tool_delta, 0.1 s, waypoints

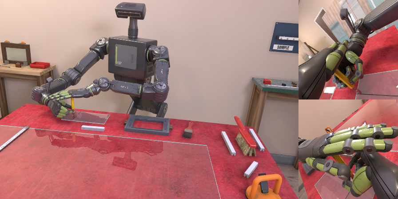R -354 543 1221, 89 40 22, 25 -2 -97, 3, tips 18 33 107, 18 58 108, 6 46 62, -10 43 56, -22 42 51. L -388 526 1223, -44 88 -15, 84 47 28, 29, tips 56 -104 74, 26 -143 97, 5 -153 102, -18 -145 98, -40 -123 86. Base. Camera 593, 2 35 94, 100 -7 0

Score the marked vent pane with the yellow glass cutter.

R501496501500499501497t500503498i501494496m500500500r500499500l500500500 L505511512500501499501t500501501i500500500m500500500r500500499l500500500 B500500499
